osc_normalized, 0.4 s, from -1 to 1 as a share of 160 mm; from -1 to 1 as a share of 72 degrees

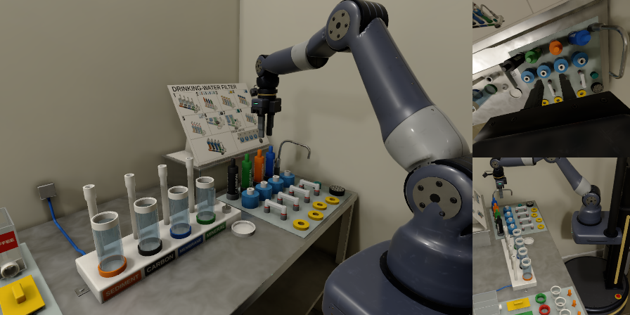R 633 -47 222, 0 0 -100, 25 -97 0, 34. Base. Camera -82 498 418, 82 -49 -31, -51 -86 1

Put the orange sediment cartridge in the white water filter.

[0.265, -0.094, -0.219, -0.003, 0.001, 0.029, 0.39, 0.000, 0.000, 0.000]
